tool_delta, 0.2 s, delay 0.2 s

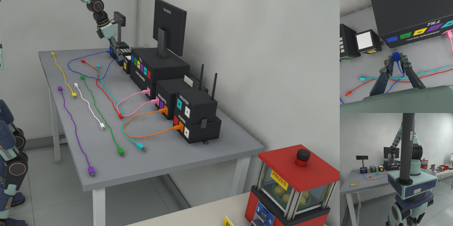R -221 550 1692, 40 90 18, 42 0 -91, 21. Base. Camera 1547, 4 46 89, 100 -8 0

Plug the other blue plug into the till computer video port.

R509500505500500500479 B500500500
